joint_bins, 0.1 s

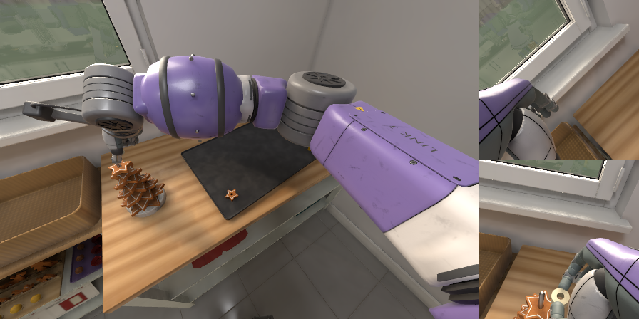R joints 108 -2 -85 90 53 -69 93, 457 248 227, -9 39 -92, 97 22 0, 8, tips 18 30 107, 18 62 108, 6 45 63, -10 43 56. L joints 91 87 -41 105 80 -86 26, 441 447 345, 0 -1 -100, -99 -17 0, 96, tips 15 12 123, 21 -106 124, 4 -106 125, -13 -107 122. Torso joints 477. Base. Camera 142 -10 507, 68 -9 -73, -13 -99 0

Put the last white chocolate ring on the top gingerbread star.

127 128 128 127 127 129 128 12 129 127 128 128 128 128 128 127 130 128 128 129 128 128 128 128 128 128 128 255 128 128 128 128 128 128 128 128 128 128 128 128 128 128 128 128
